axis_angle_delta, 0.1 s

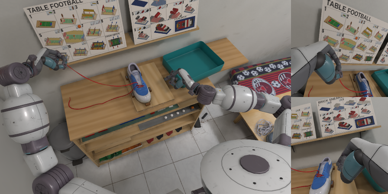R 765 -104 964, 52 63 -57, 85 -33 41, 0, tips 29 54 100, 26 59 154, 9 55 93. L 899 398 1173, 8 -74 -66, -100 -8 -3, 0, tips 24 -50 134, 28 -65 136, 9 -56 79. Base. Camera 176 271 1826, 51 -20 -84, -37 -93 0

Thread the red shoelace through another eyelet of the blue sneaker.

right position: 0.0 0.0 0.0; thumb: 0.0 0.0 0.0; index: 0.0 0.0 0.0; middle: 0.0 0.0 0.1
left position: 0.0 0.1 -6.1; rotation: 0.50 -0.19 0.85 3.0; thumb: 0.1 -1.1 -0.6; index: 0.2 1.1 -0.7; middle: 0.0 0.0 0.0
base: 0.0 0.0 0.0
